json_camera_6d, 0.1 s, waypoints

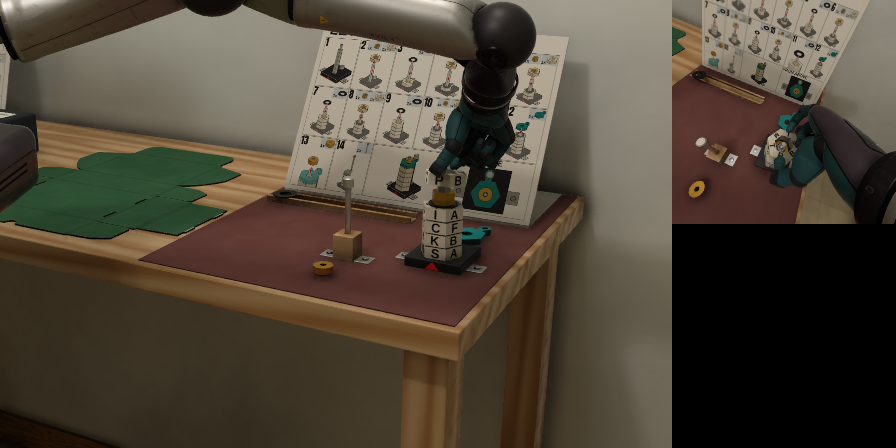R 142 -63 1255, -39 84 37, 44 -18 88, 27, tips 16 19 107, 17 77 108, 6 45 63, -10 43 56, -22 42 50. Base. Camera 465, 1 -95 -32
{"arm": {"position": [0.142, -0.063, 1.255], "rotation": [-0.805, -0.509, 0.304, 0.443, -0.176, 0.879], "gripper": 0.027, "thumb": [0.016, 0.019, 0.107], "index": [0.017, 0.077, 0.108], "middle": [0.006, 0.045, 0.063], "ring": [-0.010, 0.043, 0.056], "little": [-0.022, 0.042, 0.050]}, "base": [0.000, 0.000, 0.000]}

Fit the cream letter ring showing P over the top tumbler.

{"arm": {"position": [0.142, -0.060, 1.257], "rotation": [-0.801, -0.507, 0.319, 0.443, -0.142, 0.885], "gripper": 0.012, "thumb": [0.016, 0.029, 0.104], "index": [0.018, 0.066, 0.105], "middle": [0.006, 0.045, 0.063], "ring": [-0.010, 0.043, 0.056], "little": [-0.022, 0.041, 0.051]}, "base": [0.000, 0.000, 0.001]}
